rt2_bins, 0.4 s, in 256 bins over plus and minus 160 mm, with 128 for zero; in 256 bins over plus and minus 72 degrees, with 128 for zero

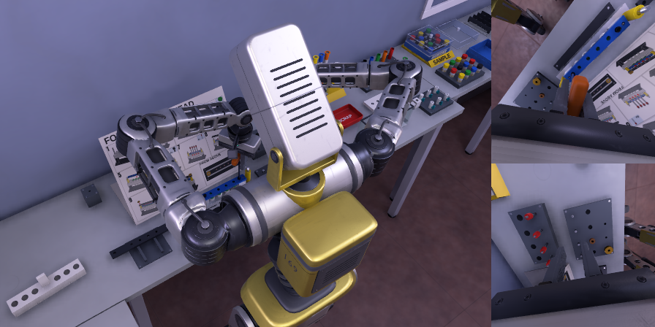R 408 -289 172, 0 0 -100, -100 -3 0, 26. L 347 -49 191, 0 0 -100, 85 53 0, 15. Base. Camera -383 428 1216, 54 -37 -76, -53 -84 3

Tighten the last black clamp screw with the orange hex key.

0 128 128 128 128 128 128 194 131 129 128 128 128 37 255 128 128 128
